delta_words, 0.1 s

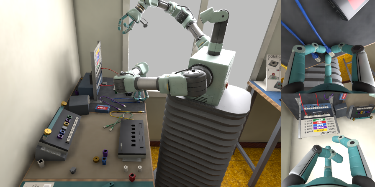R -98 243 1246, -60 77 -19, -32 -45 -83, 31, tips 0 29 102, 19 11 147, -19 10 147. L 29 698 1176, 0 100 0, -5 0 100, 17, tips 0 17 132, 14 -8 132, -15 -9 132. Base. Camera 697, 2 48 88, 100 -5 0

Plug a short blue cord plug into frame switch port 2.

R left 1 away 1 close 1t500500499i500500500m500500500 L down 5 near 1 tipaway 0 close 17t500494497i493504495m508504495 B500500500
